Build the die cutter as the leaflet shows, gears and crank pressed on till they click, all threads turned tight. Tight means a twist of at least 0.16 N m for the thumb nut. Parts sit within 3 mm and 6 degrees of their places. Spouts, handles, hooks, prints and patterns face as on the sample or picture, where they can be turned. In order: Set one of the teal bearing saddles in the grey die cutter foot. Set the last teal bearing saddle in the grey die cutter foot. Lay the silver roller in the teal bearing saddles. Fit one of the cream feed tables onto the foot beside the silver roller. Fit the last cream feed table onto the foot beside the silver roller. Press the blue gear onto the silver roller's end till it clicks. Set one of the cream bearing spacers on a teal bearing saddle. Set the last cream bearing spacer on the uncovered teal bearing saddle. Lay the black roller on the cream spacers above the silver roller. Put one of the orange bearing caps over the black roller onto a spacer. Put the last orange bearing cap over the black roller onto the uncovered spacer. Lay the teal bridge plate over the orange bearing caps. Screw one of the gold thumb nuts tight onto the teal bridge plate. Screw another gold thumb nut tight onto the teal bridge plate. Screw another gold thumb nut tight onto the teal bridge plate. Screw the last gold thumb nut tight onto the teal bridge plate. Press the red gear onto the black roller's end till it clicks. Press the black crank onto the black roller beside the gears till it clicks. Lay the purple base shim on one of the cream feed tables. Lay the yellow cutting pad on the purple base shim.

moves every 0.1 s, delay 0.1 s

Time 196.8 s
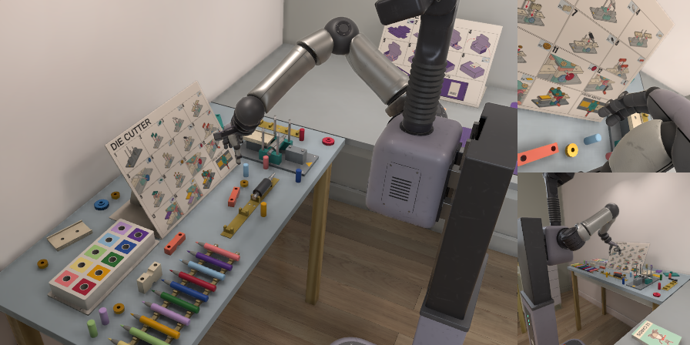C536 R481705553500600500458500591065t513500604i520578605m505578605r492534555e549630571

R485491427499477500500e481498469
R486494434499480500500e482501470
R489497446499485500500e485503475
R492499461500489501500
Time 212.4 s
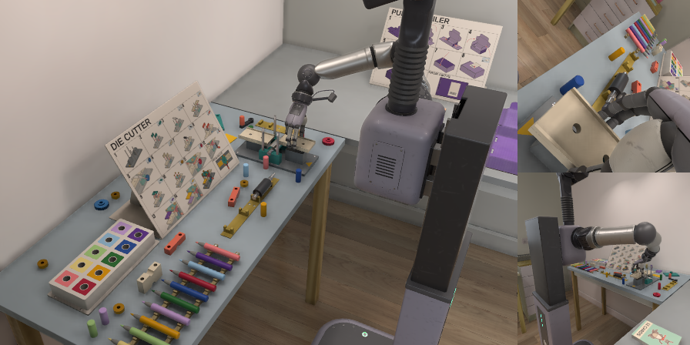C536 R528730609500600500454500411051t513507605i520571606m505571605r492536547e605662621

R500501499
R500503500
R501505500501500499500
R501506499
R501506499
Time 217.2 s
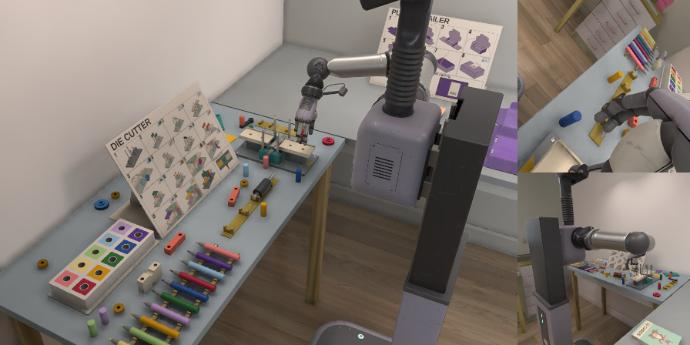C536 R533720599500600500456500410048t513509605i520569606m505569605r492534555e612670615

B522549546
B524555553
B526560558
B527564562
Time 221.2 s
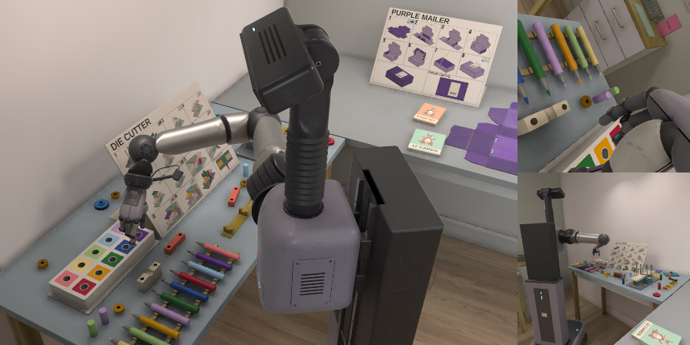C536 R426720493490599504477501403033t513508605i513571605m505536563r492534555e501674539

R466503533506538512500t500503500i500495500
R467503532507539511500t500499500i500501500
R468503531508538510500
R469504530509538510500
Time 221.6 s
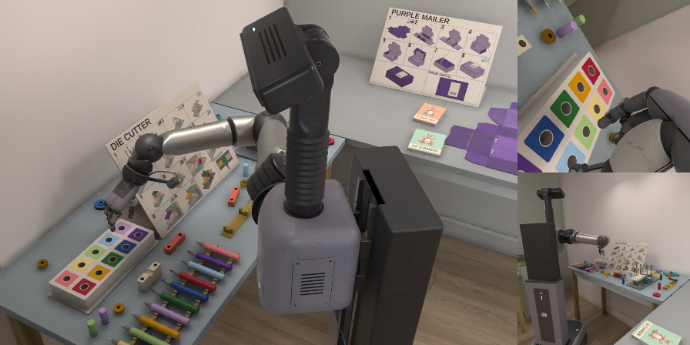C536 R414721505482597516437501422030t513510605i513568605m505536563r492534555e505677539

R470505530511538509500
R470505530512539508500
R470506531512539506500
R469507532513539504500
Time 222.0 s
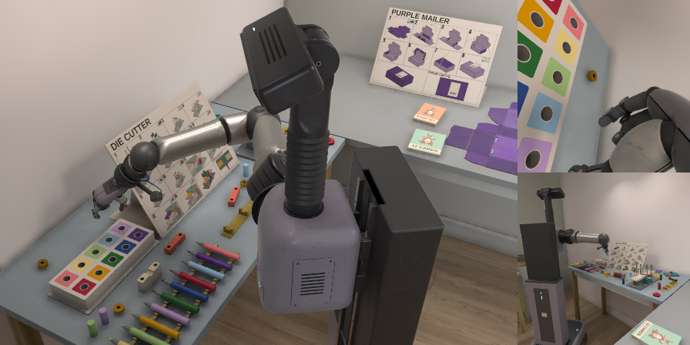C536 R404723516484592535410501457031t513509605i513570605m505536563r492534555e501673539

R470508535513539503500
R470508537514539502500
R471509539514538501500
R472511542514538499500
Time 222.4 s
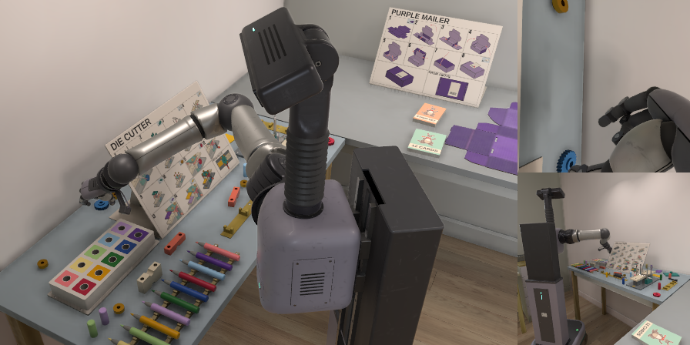C536 R395726529501586551400501501032t513509605i513570605m505536563r492534555e485663536

R475513542513536498500
R479514541512533497500
R484512535509527497500
R488510526507520497500
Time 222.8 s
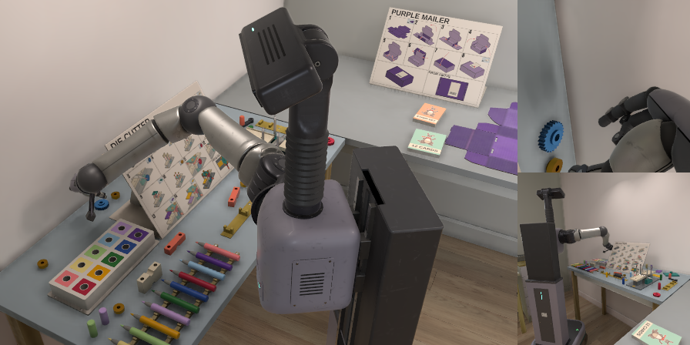C536 R387730543526578558408500540032t513509605i513570605m505536563r492534555e465659524

R493507516504513498500
hold
hold
R501499500
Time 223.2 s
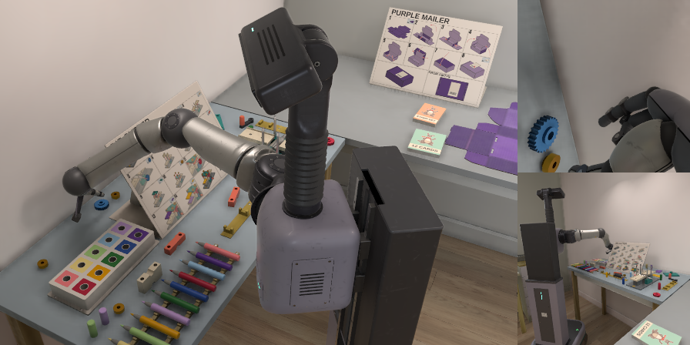C536 R385732549536574556415500553032t513509605i513570605m505536563r492534555e456662516

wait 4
R501498499
hold
hold
R501498500
hold
hold
R502505502
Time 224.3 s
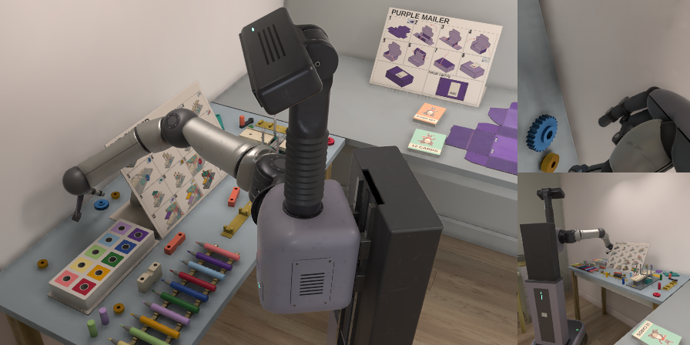C536 R385732549536574557415500553032t513509605i513570605m505536563r492534555e456662516

R503513505
R505523509
R505529511
R504529509
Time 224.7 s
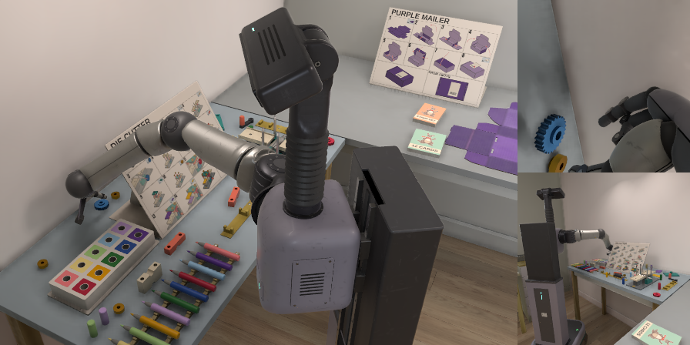C536 R386737551536574557415500553032t513509605i513570605m505536563r492534555e455664516

R503527506
R502522503e497516495
R502518501e498514496
R501511500e500510498
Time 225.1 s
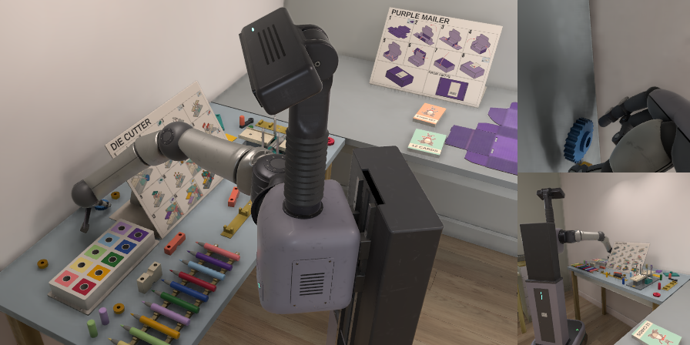C536 R386746553536574557415500553032t513509605i513570605m505536563r492534555e453669514

hold
hold
R501500499
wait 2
R501499499
R501498499i499500500
hold
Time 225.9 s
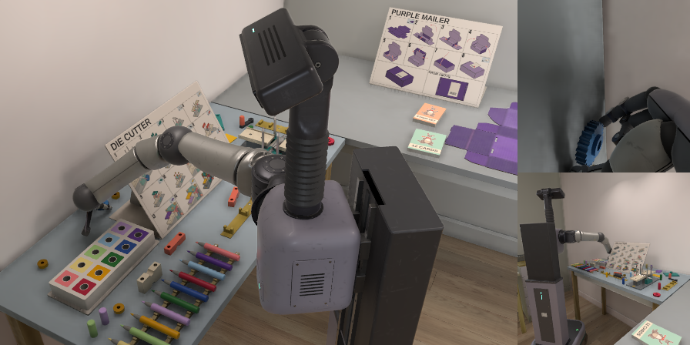C536 R386748553536574557415500553032t512509605i513570605m505536563r492534555e453672513

hold
Rt500504500i500496500
Rt500505500i501495500
Ri501495500
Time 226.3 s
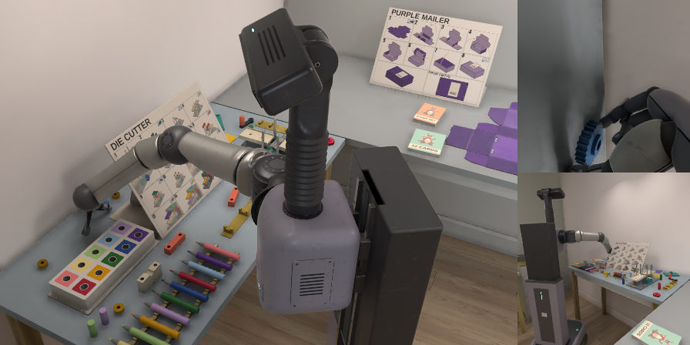C536 R386748553536574557415500553029t513510605i512568605m505536563r492534555e453672513

Rt500504500i500495500
Rt500504500i500495500
Rt500504500i500495500
Ri500497500
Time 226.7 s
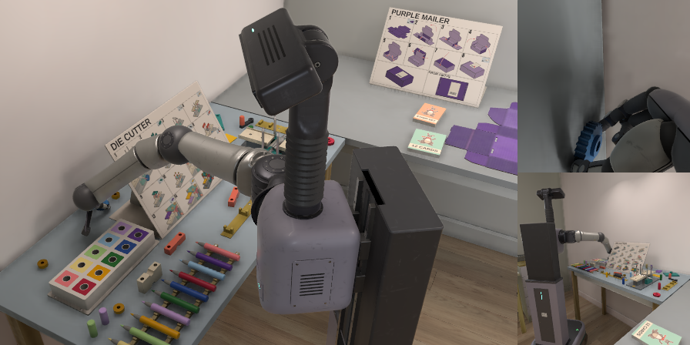C536 R386748553536574557415500553023t513514605i512563605m505536562r492534555e453672513

Rt500511498i501490498m500500498r500500498
Rt501518496i502482496m500500497
Rt502520495i503480495r500500497
Rt502521495i503479494m500500497
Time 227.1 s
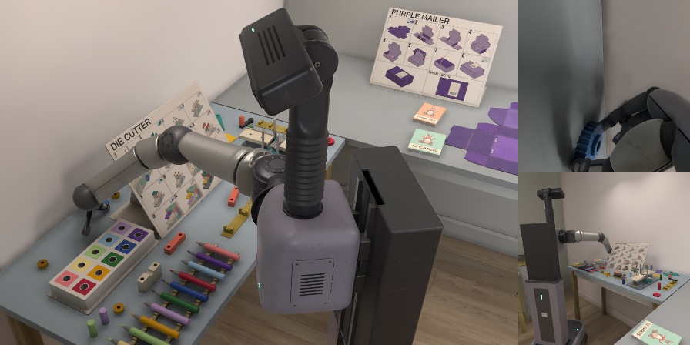C536 R386748553536574557415500553020t513516604i512562605m505536560r492534554e453672513

Ri503479494r500500498
Rm500500497r500500498
Rr500500498
hold
Rm500500497r500500498
hold
R500493499
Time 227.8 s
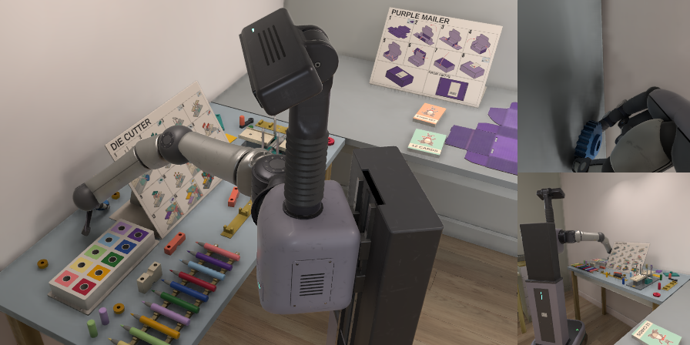C536 R386748553536574557415500553020t513517605i513561605m505536555r492534549e453672513

R500484499m500501499r500501498
R499472493497499502500
R497463482492496505500
R495458469484492509500
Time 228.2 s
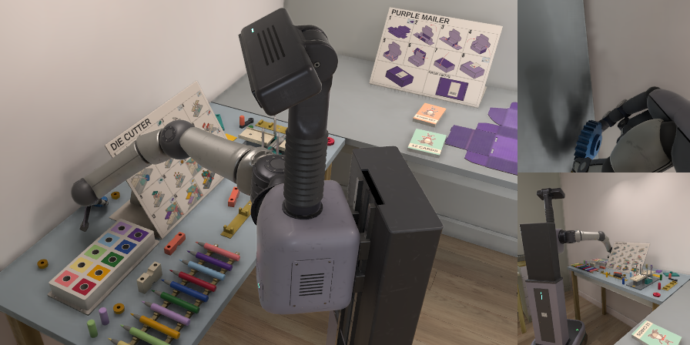C536 R386743552535575556415500553020t513517605i514561605m505537553r492535547e454669515

R494455457477489513500m500501499r500501500
R496456450471486515500
R500457448467485515500
R505461448466484514500
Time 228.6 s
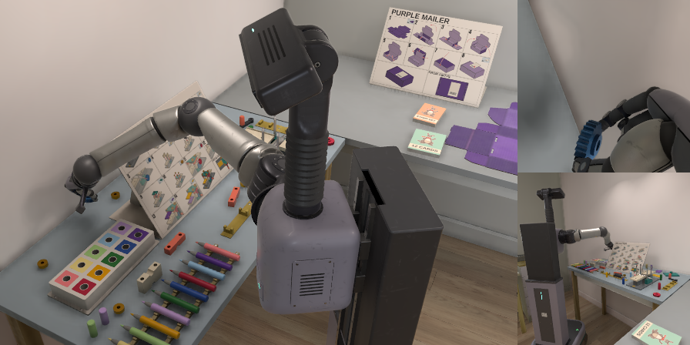C536 R384729538517591537409500541021t513517605i514561605m505538553r492536547e464659524

R510464450465484513500
R515468451464484511500
R518470452463484509500
R521472452463484507500
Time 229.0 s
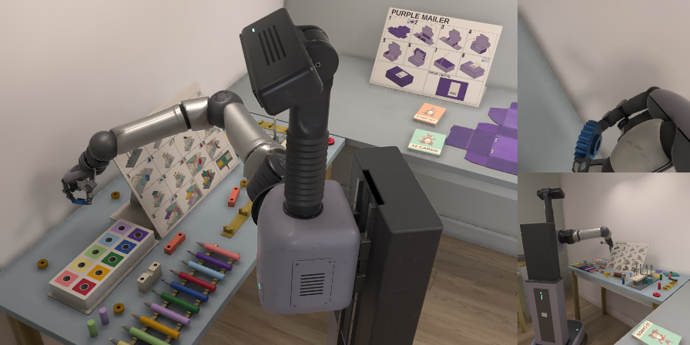C536 R386718521500600499403500524021t513517605i514561605m505538552r492536547e479660534

R524475451463484506500
R527478450463484504500
R530479449462484502500
R530482451465485501500
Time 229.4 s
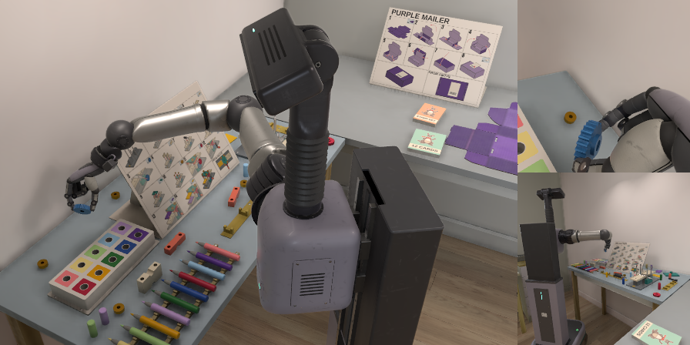C536 R394710503498591458400500505021t513517605i514561605m505538552r492536547e490666538

R529486455469487500500t503521495
R525492462476490499500
R519497470483493498500
R512499480489496498500
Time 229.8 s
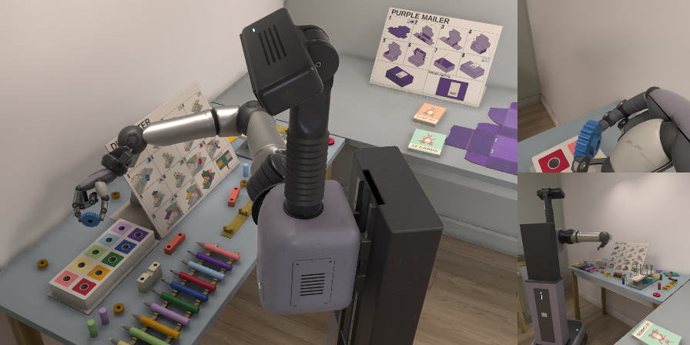C536 R404705488506572431400500491021t514517605i514561605m505538552r492536547e496670539

hold
hold
hold
R501500499
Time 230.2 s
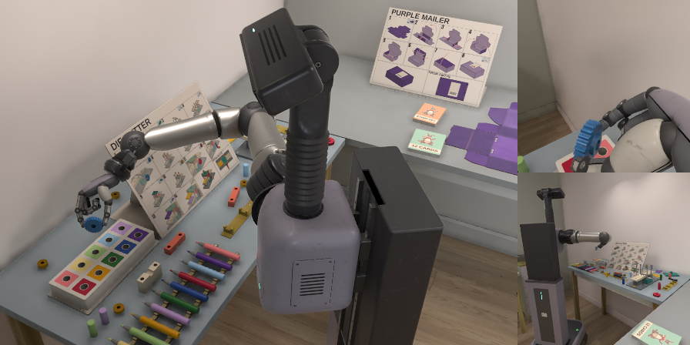C536 R406704484509567426401500488021t514517605i514561605m505538552r492536547e497670539

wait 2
B498496497
B493489491
B488481484
B483474477
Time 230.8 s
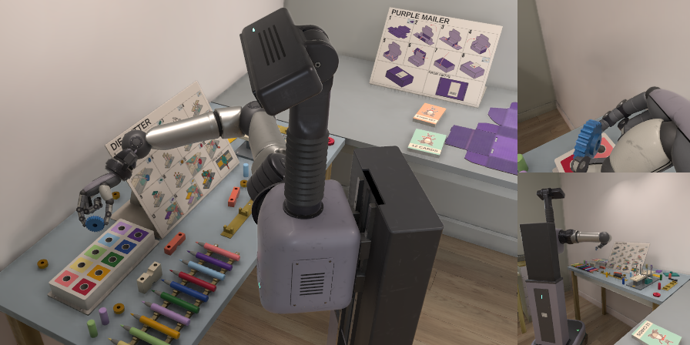C536 R407705486508567426401501489021t514517605i514561605m505538552r492536547e499671541

B479467471
B474460466
B470454461
B467449456
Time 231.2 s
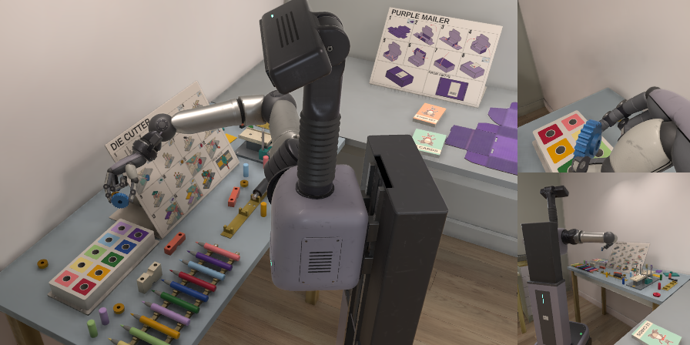C536 R419705510503567426400501497021t514517605i514561605m505538552r492536547e514671557

B464446452
B461443449
B459440447
B459438445
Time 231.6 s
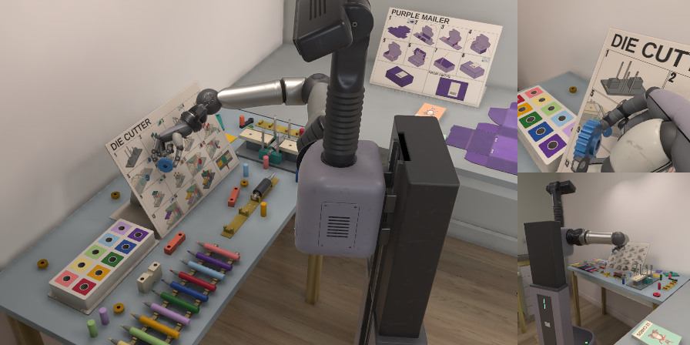C536 R442705547493567426401501510021t514517605i514561605m505538552r492536547e543671581

B458438445
B459439446
B460441447
B462443449
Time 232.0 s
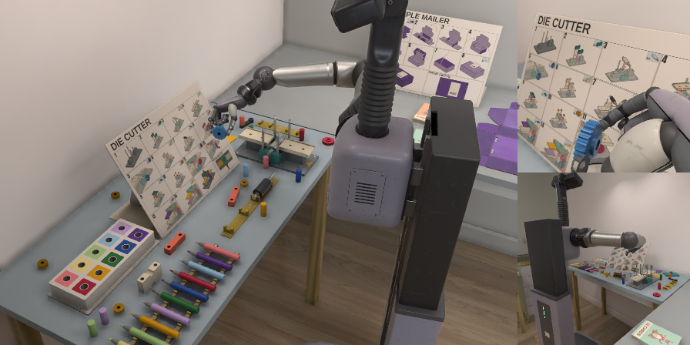C536 R476705587481567428403500526021t514517605i514561605m505538552r492536547e581671604

B464446453
B467450457
B470456461
B475462466
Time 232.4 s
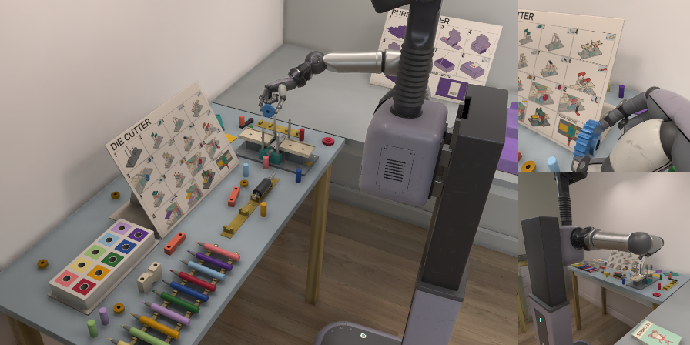C536 R511705616471567431408500539021t514517605i514561605m505538552r492536547e616671619

B480468472
B485475478
B489483485
B494491492
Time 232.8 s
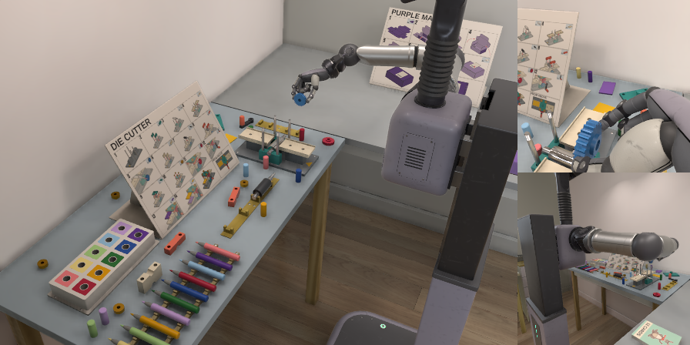C536 R534704632466567434411500546021t514517605i514561605m505538552r492536547e639671626

hold
hold
hold
hold
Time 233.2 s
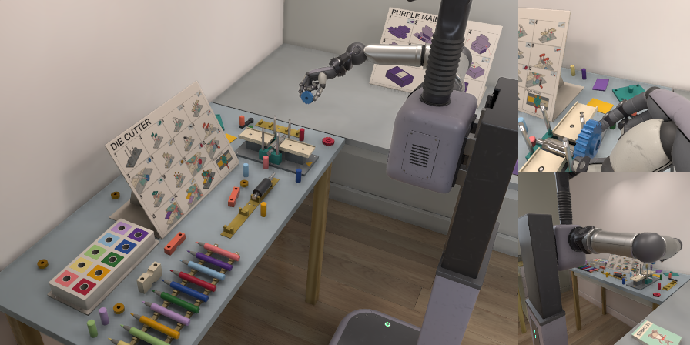C536 R537704634465567435412500548021t514517605i514561605m505538552r492536547e643670627

hold
hold
hold
R494505501
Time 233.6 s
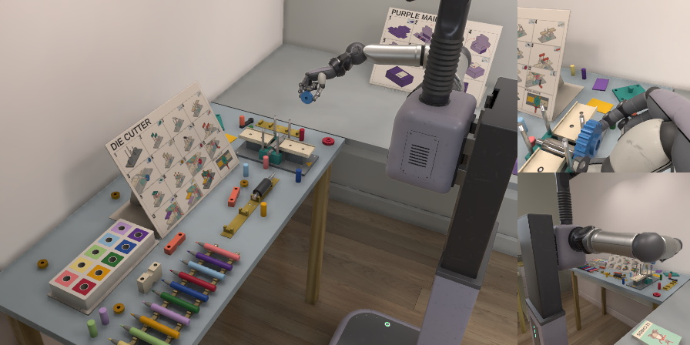C536 R537705634465567434412500548021t514517605i514561605m505538552r492536547e643671627

R488512504
R481526507
R477539509
R474552511501499500500
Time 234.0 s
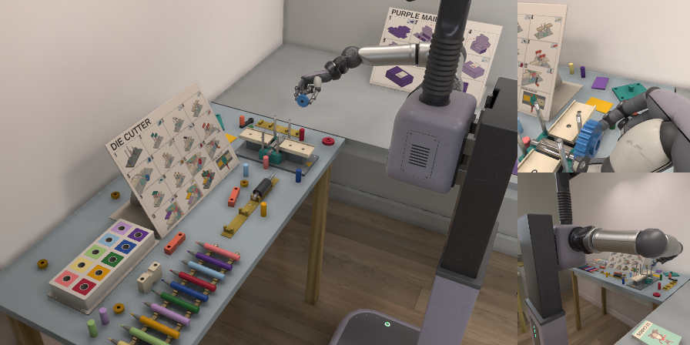C536 R533709635465567434412500547021t514517605i514561605m505538552r492536547e639668628

R474559511
R478560507
R485556502
R492544498
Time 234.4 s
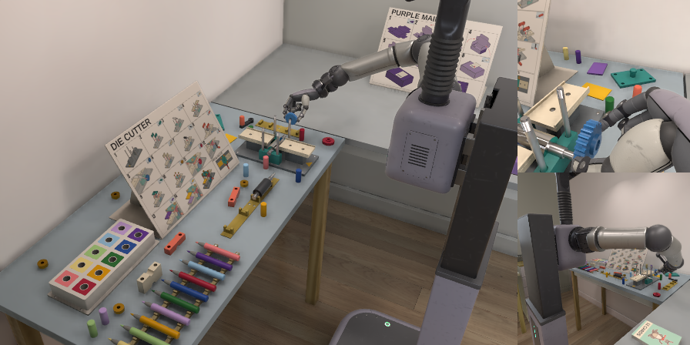C536 R526726639466567434411501546021t514517605i514561605m505538552r492536547e624665633

R497531497
R499516497
R499507498
hold
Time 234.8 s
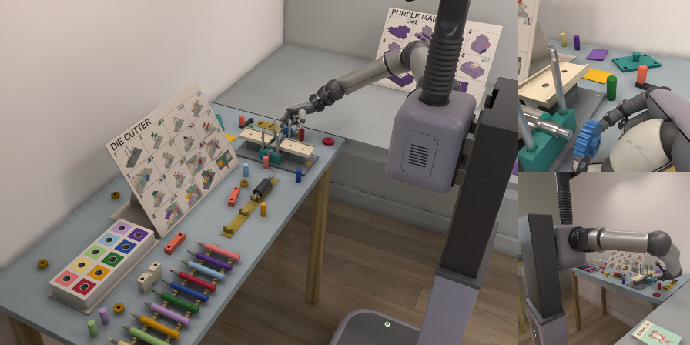C536 R524739638466567434411500546021t514517605i514561605m505538552r492536547e617670634

Rt501520495
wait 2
R500499498
R498498496
R497498494501500500500
R496499493501500499500
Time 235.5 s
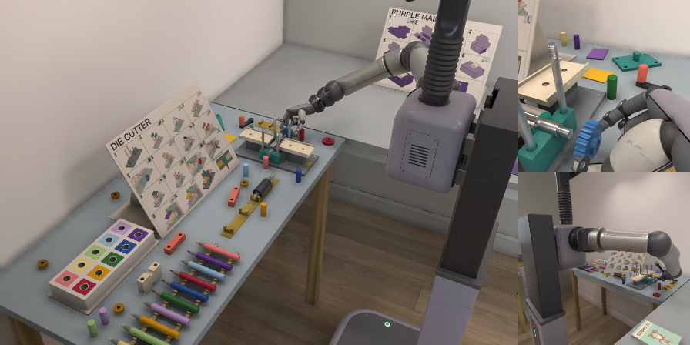C536 R524739638466567434412500547021t514517605i514561605m505538552r492536547e617671634

R495499493
R495499493501500499500
R496499493
R497499492
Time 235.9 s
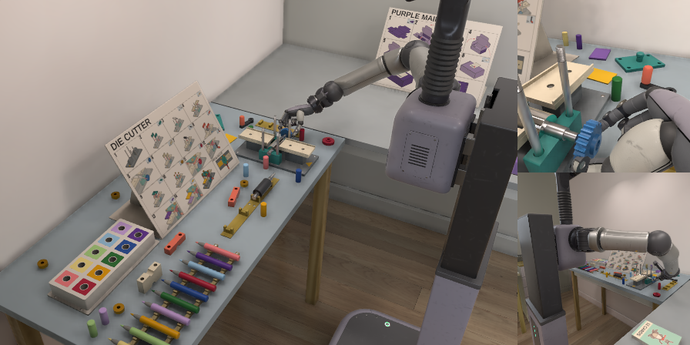C536 R522739636466568435412500547021t514517605i514561605m505538552r492536547e616670634

R497499492
R496499492
R496499493
R496499493
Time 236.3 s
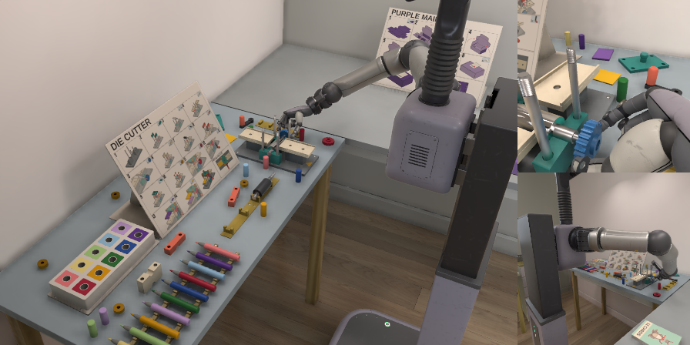C536 R521739634466568435412500547021t514517605i514561605m505538552r492536547e616670634

R497499493
R497499492
R497499493
hold
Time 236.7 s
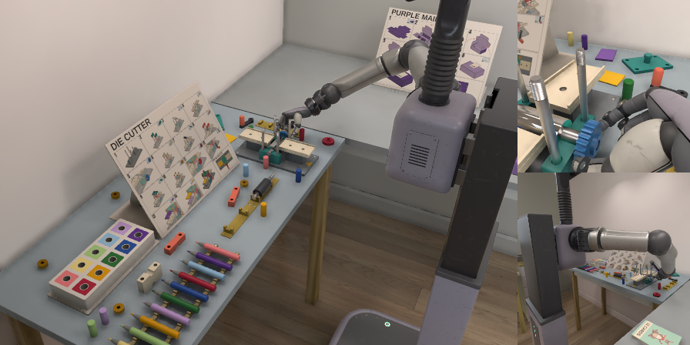C536 R520739632466568435412500547021t514517605i513561605m505538552r492536547e615670634

hold
hold
R500499500
R501499502
hold
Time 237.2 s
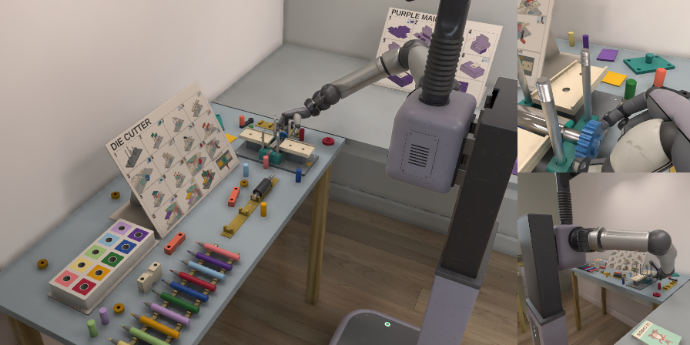C536 R520739631466568435412500547020t513517605i513561605m505538552r492536547e615670634

hold
R501499501
hold
hold
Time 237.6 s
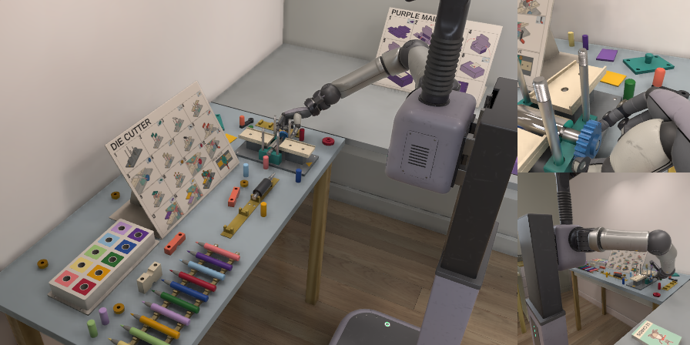C536 R520739632466568435412500547021t513517605i514561605m505538552r492536547e615670634

hold
Rt501511498i501488498
Rt500501500i500499500
Rt500499500i500501500
Rt500497500i500502500
Rt500497500i500503500
Rt500494500i500506500m500499502r500499502
Ri500505500m500499505r500499504
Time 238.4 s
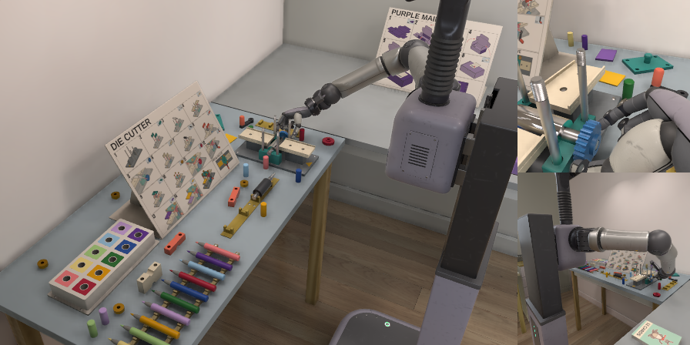C536 R520739632466568435412500547026t514513605i513565606m505538552r492536547e615670634

Rt499497500r500499504
Ri499501500m500500505r500499505
Rm500500505r500499504
R502498502r500499503
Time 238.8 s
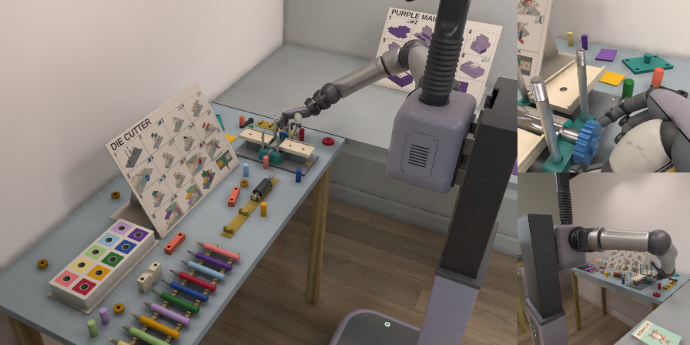C536 R520739632466568435412500547032t513509605i513569606m505537558r492534552e615670634

R506496510m500499503r500500502
R512489518501498500500t500492500i500508500
R518478521504495499500t500484499i500516499m500500501
R527469520508490497500
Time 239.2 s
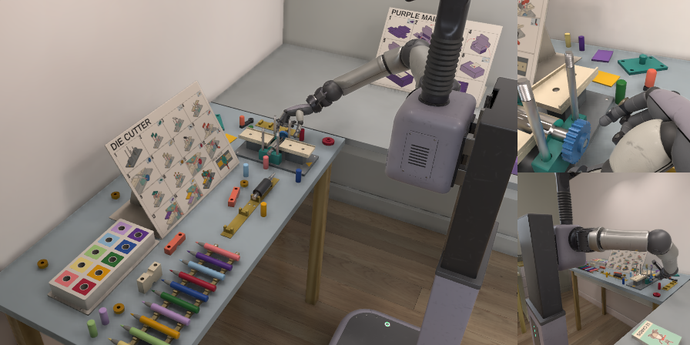C536 R522737636467569435411500546038t513505605i512574606m505536562r492534555e616669634

R538464519514483495500
R548467518519477493500
R556472520523473493500
R559477520525471494500
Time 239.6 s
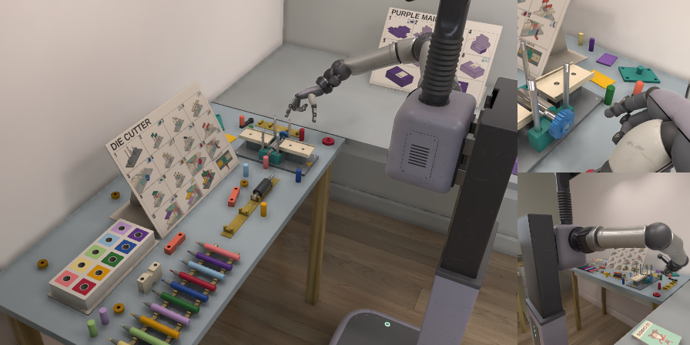C536 R535727643482580443404499528055t513493604i512585605m505537563r492534555e625664633

R561480521526470496500
R561483520526469498500
R562485520526469501500
R559488518524471503500e532524485
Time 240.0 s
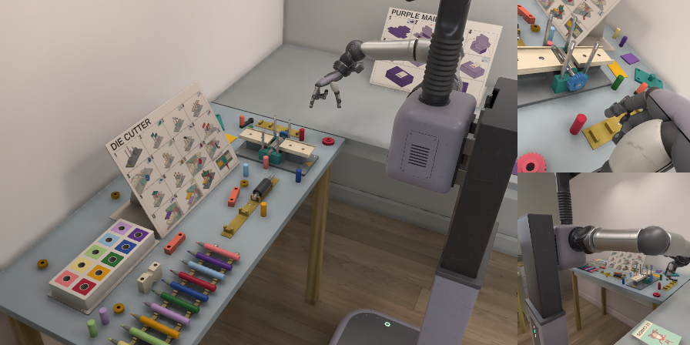C536 R556721651501594466400499494055t513493604i512585605m505537563r492534555e637667629

R553490517522474504500
R544492513518479504500
R532494510513484503500
R520496506508490502500
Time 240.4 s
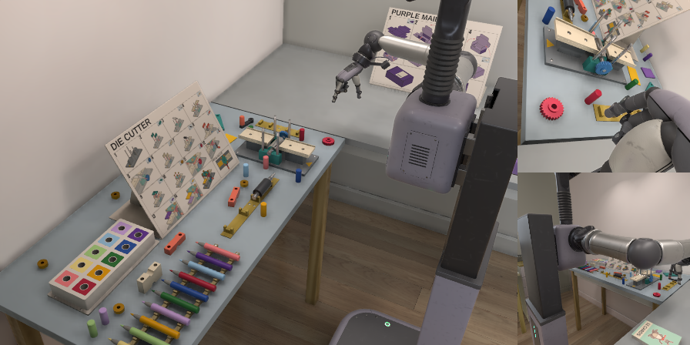C536 R573718657502599490406499466055t513493604i512585605m505537563r492534555e647674624

R510497503
hold
R500499499501499500500
hold
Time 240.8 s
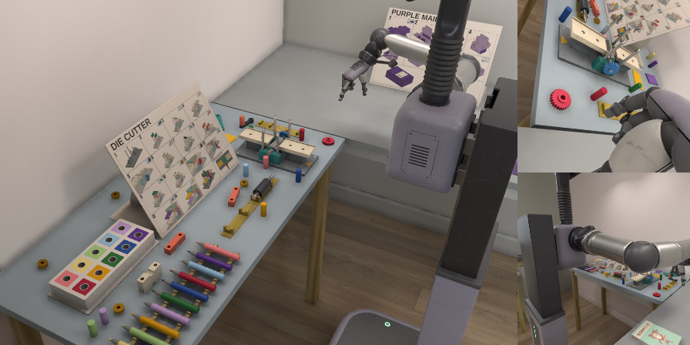C536 R577717659502600495408499460055t513493604i512585605m505537563r492534555e650677622

hold
hold
B505500503
B515500510
B528499518
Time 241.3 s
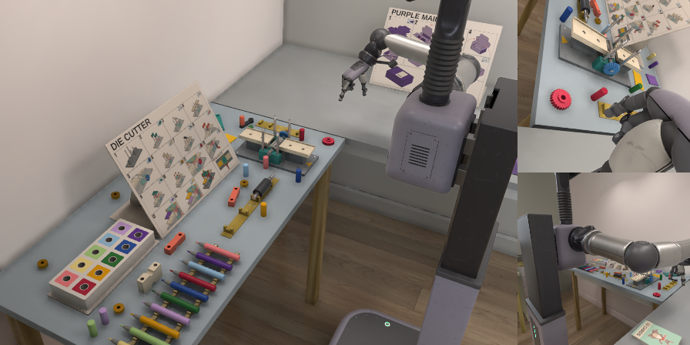C536 R577717659501600496409500459055t513493604i512585605m505537563r492534555e649677623

B540499526
R496501502 B551499533
B559500538
B565500542
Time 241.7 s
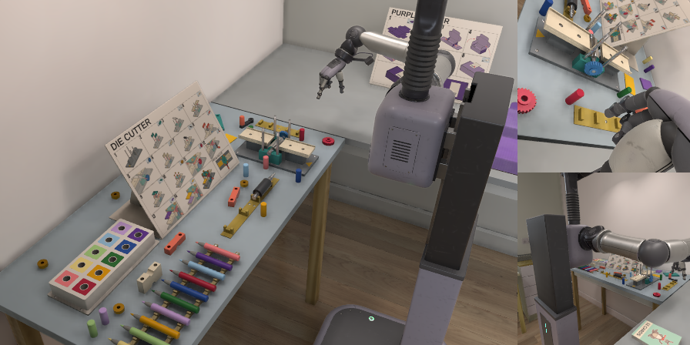C536 R554717663502600496412499453055t513493604i512585605m505537563r492534555e629676632

B568500545
B569500546
B568500545
B566501543
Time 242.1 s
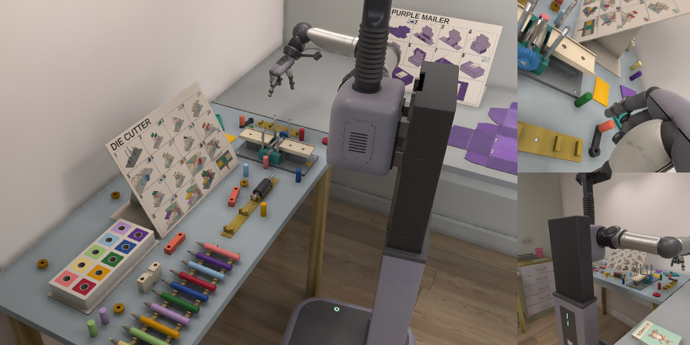C536 R512717668502600496418500442055t513493604i512585605m505537563r492534555e591677646

B561500540
B553500535
B543499528
B532500521
